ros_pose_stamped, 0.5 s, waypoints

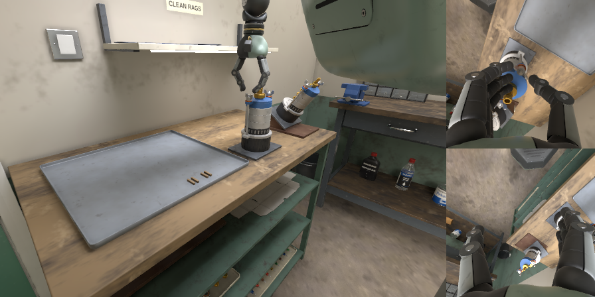R 449 -184 362, 0 0 -100, 0 100 0, 126, tips 0 -75 145, 23 74 147, 0 74 147, -23 74 147. L 576 120 240, -1 1 -100, 35 94 0, 26, tips 0 23 145, 23 -21 146, 0 -21 146, -23 -21 146. Base. Camera -153 219 343, 92 -2 -40, -2 -100 2
right_pose: {position: {x: 0.4491, y: -0.1843, z: 0.3622}, orientation: {x: 0.000, y: -1.000, z: -0.001, w: 0.001}}
right_gripper: {position: 0.1261}
right_thumb: {thumb_x: 0.0000, thumb_y: -0.0753, thumb_z: 0.1451}
right_index: {index_x: 0.0230, index_y: 0.0736, index_z: 0.1467}
right_middle: {middle_x: 0.0000, middle_y: 0.0736, middle_z: 0.1467}
right_ring: {ring_x: -0.0230, ring_y: 0.0736, ring_z: 0.1467}
left_pose: {position: {x: 0.5761, y: 0.1203, z: 0.2395}, orientation: {x: -0.177, y: -0.984, z: -0.002, w: 0.003}}
left_gripper: {position: 0.0262}
left_thumb: {thumb_x: 0.0000, thumb_y: 0.0231, thumb_z: 0.1446}
left_index: {index_x: 0.0230, index_y: -0.0209, index_z: 0.1463}
left_middle: {middle_x: 0.0000, middle_y: -0.0208, middle_z: 0.1464}
left_ring: {ring_x: -0.0230, ring_y: -0.0205, ring_z: 0.1464}
base: {forward: 0.0000, left: 0.0000, turn_left: 0.000}

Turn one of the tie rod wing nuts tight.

right_pose: {position: {x: 0.4490, y: -0.1844, z: 0.3622}, orientation: {x: 0.000, y: -1.000, z: -0.001, w: 0.000}}
left_pose: {position: {x: 0.5753, y: 0.1208, z: 0.2129}, orientation: {x: -0.177, y: -0.984, z: -0.002, w: 0.003}}
left_gripper: {position: 0.0274}
left_thumb: {thumb_x: 0.0000, thumb_y: 0.0233, thumb_z: 0.1450}
left_index: {index_x: 0.0230, index_y: -0.0213, index_z: 0.1464}
left_middle: {middle_x: 0.0000, middle_y: -0.0214, middle_z: 0.1461}
left_ring: {ring_x: -0.0230, ring_y: -0.0215, ring_z: 0.1463}
base: {forward: 0.0001, left: -0.0001, turn_left: 0.000}
